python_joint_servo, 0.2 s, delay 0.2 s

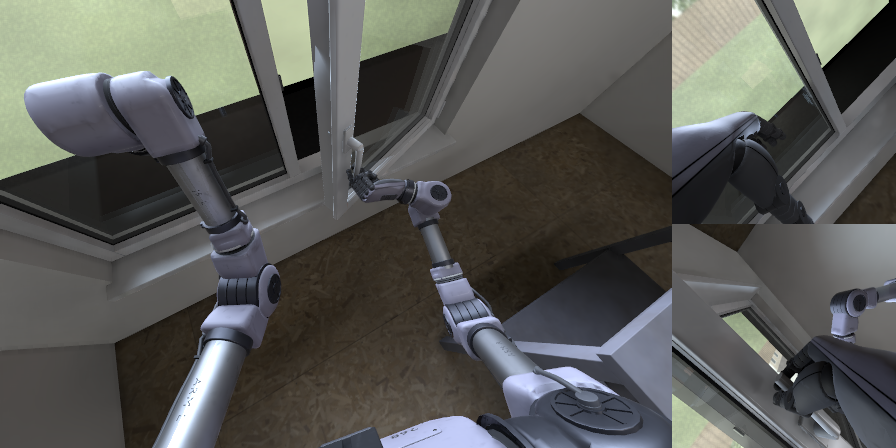R joints 14 17 83 -69 64 -3, 581 -170 920, 89 42 18, -42 91 -4, 0, tips 15 40 125, 21 57 126, 5 43 74, -11 40 66, -27 37 60. L joints 55 -18 97 -19 -115 -2, 600 168 1042, 0 0 -100, -100 0 0, 96, tips 15 12 123, 26 -105 124, 5 -106 125, -16 -106 122, -40 -102 103. Torso joints 480. Base. Camera 218 -16 1411, 41 -12 -91, -27 -96 0
right.servo_j([0.241, 0.297, 1.457, -1.208, 1.115, -0.053])
right.gripper.move(0.000)
right.move_thumb(0.015, 0.040, 0.125)
right.move_index(0.021, 0.057, 0.126)
right.move_middle(0.005, 0.043, 0.074)
right.move_ring(-0.011, 0.040, 0.066)
right.move_little(-0.027, 0.037, 0.060)
left.servo_j([0.961, -0.312, 1.693, -0.326, -2.002, -0.041])
left.gripper.move(0.096)
left.move_thumb(0.015, 0.012, 0.123)
left.move_index(0.026, -0.105, 0.124)
left.move_middle(0.005, -0.106, 0.125)
left.move_ring(-0.016, -0.106, 0.122)
left.move_little(-0.040, -0.102, 0.103)
torso.move(0.480)
base.move(0.000, 0.000, 0.000)

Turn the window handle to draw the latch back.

right.servo_j([0.328, 0.371, 1.405, -1.321, 1.175, -0.192])
right.move_thumb(0.019, 0.071, 0.107)
right.move_index(0.018, 0.021, 0.105)
right.move_middle(0.005, 0.043, 0.069)
right.move_ring(-0.011, 0.040, 0.062)
right.move_little(-0.027, 0.038, 0.056)
left.servo_j([0.961, -0.312, 1.692, -0.326, -2.001, -0.040])
